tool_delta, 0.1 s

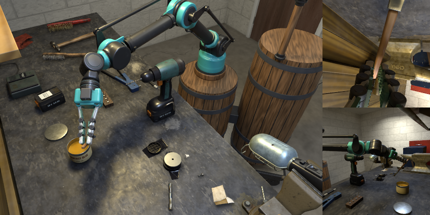R -231 638 526, 2 46 -89, 100 0 2, 9. Camera 829, 0 69 72, 100 -1 0

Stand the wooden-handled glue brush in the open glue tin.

R495456505500489500491
